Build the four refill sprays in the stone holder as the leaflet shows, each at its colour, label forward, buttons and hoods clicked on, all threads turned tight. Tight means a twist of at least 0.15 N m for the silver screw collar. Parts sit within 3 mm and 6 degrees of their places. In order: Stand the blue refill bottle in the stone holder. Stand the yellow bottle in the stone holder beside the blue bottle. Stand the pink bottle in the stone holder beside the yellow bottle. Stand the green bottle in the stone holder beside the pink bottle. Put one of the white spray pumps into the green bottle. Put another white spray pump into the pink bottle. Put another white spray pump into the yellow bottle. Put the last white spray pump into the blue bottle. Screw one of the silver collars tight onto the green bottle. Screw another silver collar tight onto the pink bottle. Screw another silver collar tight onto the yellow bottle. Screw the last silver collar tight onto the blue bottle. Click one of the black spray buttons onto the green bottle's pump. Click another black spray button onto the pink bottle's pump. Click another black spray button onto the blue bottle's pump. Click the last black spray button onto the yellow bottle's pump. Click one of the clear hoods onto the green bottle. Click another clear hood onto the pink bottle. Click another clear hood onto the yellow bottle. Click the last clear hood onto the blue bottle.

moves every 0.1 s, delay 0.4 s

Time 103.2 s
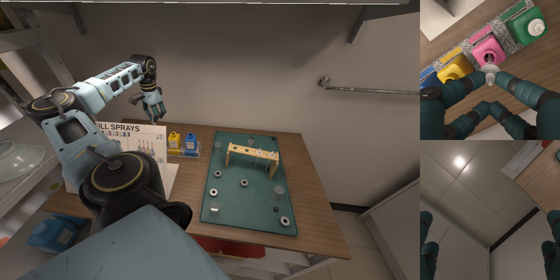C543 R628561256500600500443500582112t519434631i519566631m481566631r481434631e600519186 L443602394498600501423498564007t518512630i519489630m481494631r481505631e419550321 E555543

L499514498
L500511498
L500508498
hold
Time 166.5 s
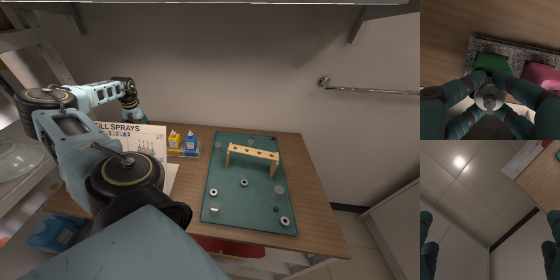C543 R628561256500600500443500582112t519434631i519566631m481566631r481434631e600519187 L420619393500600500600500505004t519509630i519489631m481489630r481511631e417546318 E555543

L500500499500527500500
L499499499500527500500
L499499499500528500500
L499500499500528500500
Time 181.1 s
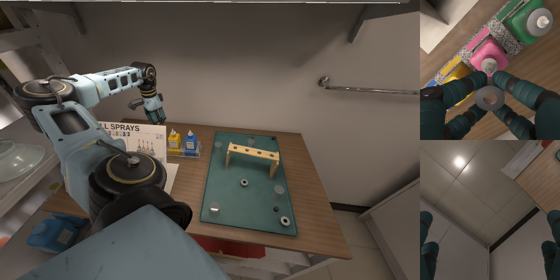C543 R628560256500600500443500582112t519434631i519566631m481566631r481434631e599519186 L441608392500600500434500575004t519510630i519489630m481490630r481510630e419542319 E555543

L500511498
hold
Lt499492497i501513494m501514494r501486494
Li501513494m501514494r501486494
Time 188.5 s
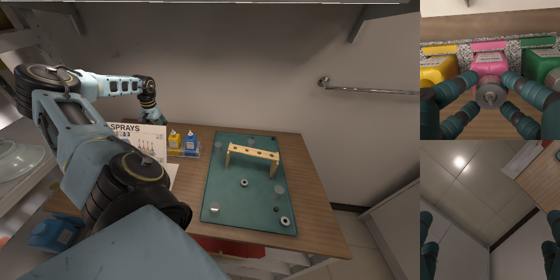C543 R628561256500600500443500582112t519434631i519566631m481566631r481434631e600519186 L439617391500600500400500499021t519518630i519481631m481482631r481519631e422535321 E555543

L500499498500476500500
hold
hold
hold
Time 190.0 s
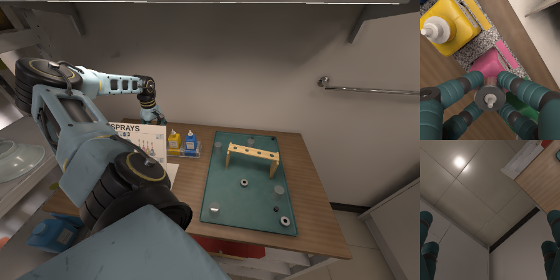C543 R628561256500600500443500582112t519434631i519566631m481566631r481434631e600519186 L440617391500600500432500427011t519513631i519486631m481486631r481514631e423533321 E555543

Lt500491496i500515493m500516493r500484493
Lt500491496i500515493
Lt500491496i500514494r500486494
hold
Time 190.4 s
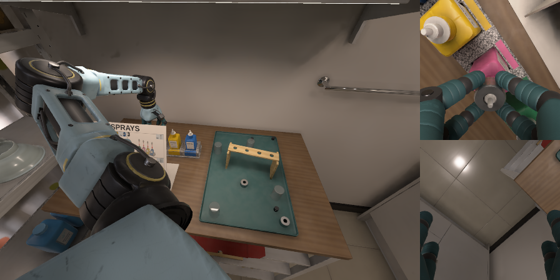C543 R628561256500600500443500582112t519434631i519566631m481566631r481434631e600519186 L440617391500600500432500427008t519512630i519488631m481488631r481513631e423533321 E555543

Lm500514494r500486494
hold
hold
hold
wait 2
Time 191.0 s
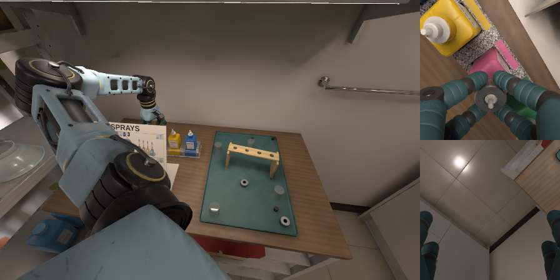C543 R628561256500600500443500582112t519434631i519566631m481566631r481434631e600519186 L440617391500600500432500427004t519510630i519490630m481490630r481511630e423533321 E555543

L500498498
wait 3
L499499498500504500500
L499500498500522500500
L500500498500544500500
L500500499500559500500
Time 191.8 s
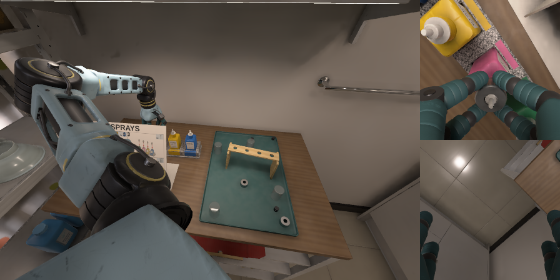C543 R628561256500600500443500582112t519434631i519566631m481566631r481434631e600519186 L440617391500600500432500427003t520510629i519491630m481490630r481511630e423533321 E555543

L500500499500565500500
L500500499500566500500
L500500498500567500500
L499500498500567500500
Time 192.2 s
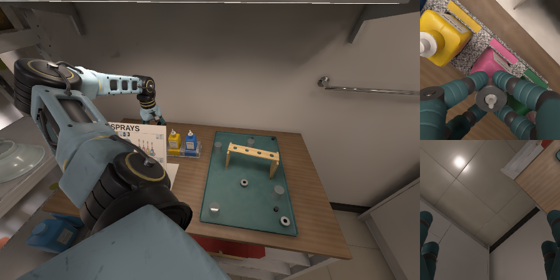C543 R628561256500600500443500582112t519434631i519566631m481566631r481434631e600519186 L440617391500600500412500452003t520510629i519491630m481490630r481511630e422533321 E555543

L500500498500567500500
L500500499500567500500
L500500499501567500500
L500500499501567500500
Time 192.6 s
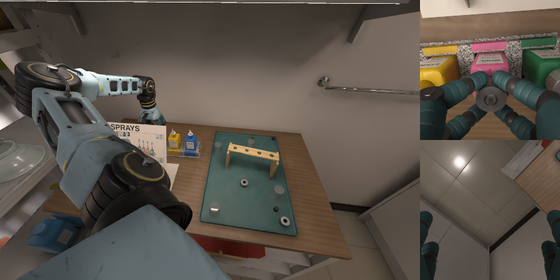C543 R628561256500600500443500582112t519434631i519566631m481566631r481434631e600519186 L440617391500600500404500529003t520510629i519491630m481490630r481511630e422535321 E555543

L499500499501567500500
L499500499500567500500
L500500499500567500500
L500500499500567500500
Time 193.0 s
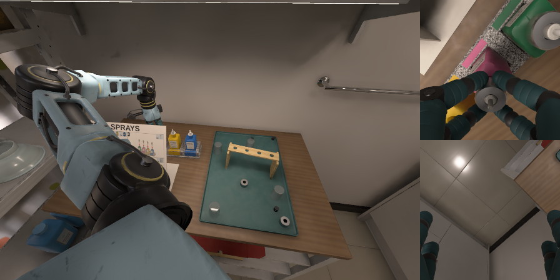C543 R628561256500600500443500582112t519434631i519566631m481566631r481434631e600519187 L440618391500600500454500589003t520510629i519491630m481490630r481511630e422536321 E555543

L500500499501567500500
L500500499501567500500
L500500499501567500500
L500500499501567500500
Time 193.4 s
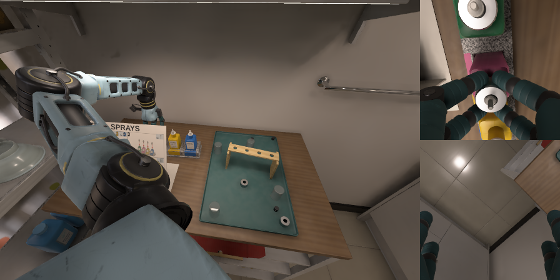C543 R628561256500600500443500582112t519434631i519566631m481566631r481434631e600519187 L440618391500600499532500595003t520510629i519491630m481490630r481511630e421537321 E555543

L500500499500567500500
L500500498500567500500
L500500499500567500500
L500500499501567499500
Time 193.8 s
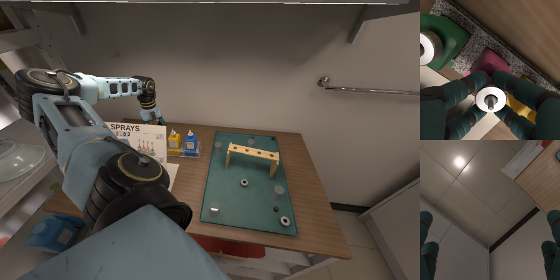C543 R628561256500600500443500582112t519434631i519566631m481566631r481434631e600519187 L440618391500600500590500543003t520510629i519491630m481490630r481511630e421537321 E555543

L500500499501567499500
L500499499500567500500
L500500499500567500500
L500500499500567500500
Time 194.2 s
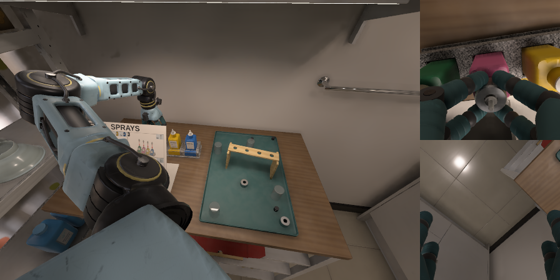C543 R628561256500600500443500582112t519434631i519566631m481566631r481434631e600519187 L440618391500600499594500465003t520510629i519491630m481490630r481511630e421538321 E555543

L500500498500563500500
L500500498500545500500
hold
hold
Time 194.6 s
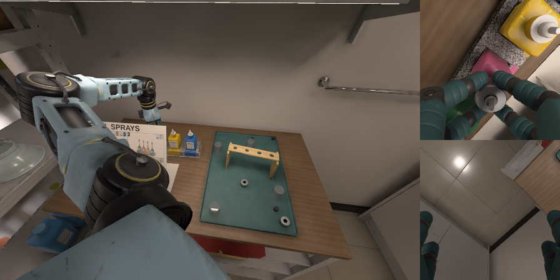C543 R628561256500600500443500582112t519434631i519566631m481566631r481434631e600519187 L440618391500600500540500408003t520510629i519491630m481490630r481511630e420539320 E555543

hold
hold
L500499499t499493497
Lt499497499i500508496m500508496r500491496
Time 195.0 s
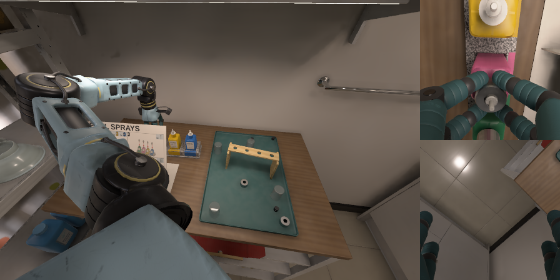C543 R628561256500600500443500582112t519434631i519566631m481566631r481434631e600519187 L439618391500600500491500400003t520510629i519491630m481490630r481511630e420539320 E555543

Lt499504500i500498499m500499499r500500499
Lt499508502i500492501m500492501r500507501
Lt499508501i500491501m500491501r500507501
Lt499507502i500491502m500491502r500507501
Lt500503501i500495501m500495501
Lt500501500i500498500m500499500r500502500
L499499498500497500500
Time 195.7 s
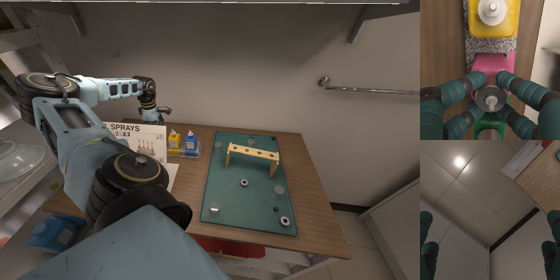C543 R628561256500600500443500582112t519434631i519566631m481566631r481434631e600519186 L440618391500600500491500400012t519515630i519487630m481487630r481514630e420539320 E555543

L499499498500479500500i500501500r500499500
L500499498500458500500t500499500
L500499499501443500500
L500499499501437500500
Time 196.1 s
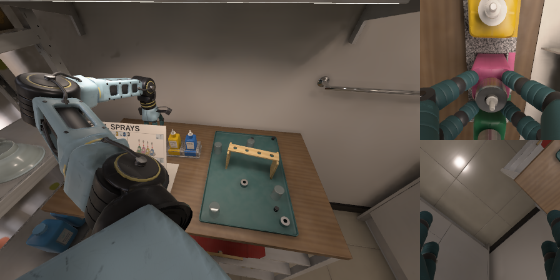C543 R628561256500600500443500582112t519434631i519566631m481566631r481434631e600519186 L440618391500600500492500400022t518519631i519481631m481481631r481519631e420539320 E555543

L500498499500436500500
L500498499500435500500e501500501
L499498499500435500500
L500499499500435500500
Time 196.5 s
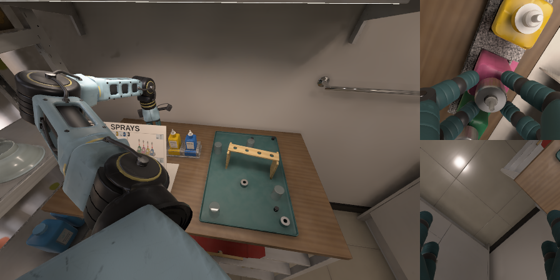C543 R628561256500600500443500582112t519434631i519566631m481566631r481434631e600519186 L439618391500600500539500408021t518518631i519481631m481481631r481519631e420538321 E555543

L500499498500436500500
L500499498500436500500
L500498499500436500500
L499498499500435500500
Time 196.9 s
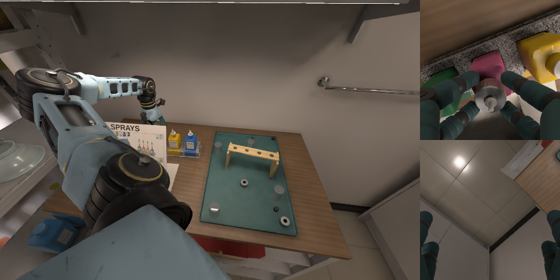C543 R628561256500600500443500582112t519434631i519566631m481566631r481434631e600519186 L439618391500600499592500462020t518518631i519481631m481481631r481518631e421537321 E555543

L500498499500435500500
L500499499500435500500e502497501
L500499498500435501500
L500499498500435501500
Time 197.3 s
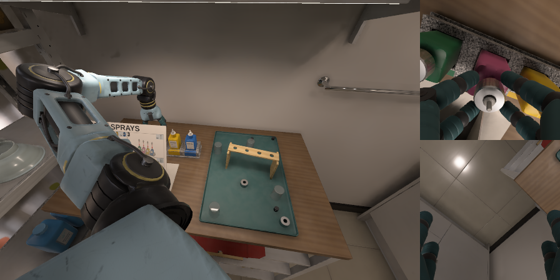C543 R628561256500600500443500582112t519434631i519566631m481566631r481434631e600519186 L440618391501600499589500546020t518518631i519481631m481481631r481518631e422535321 E555543

L500498499500436500500
L500498499500436500500
L500499499500435500500
L500499499500435500500e503497501
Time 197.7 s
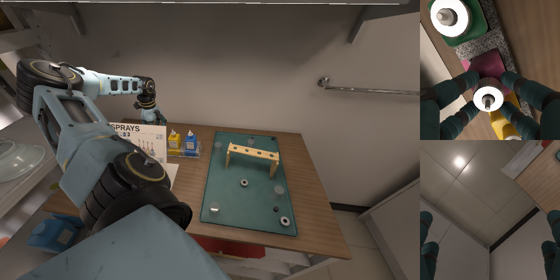C543 R628561256500600500443500582112t519434631i519566631m481566631r481434631e600519186 L439618391500600500530500595020t518518631i519481631m481481631r481518631e423533322 E555543

L500499499500435500500
L499498498500436500500
L499498498500436500500
L500498499500439500500
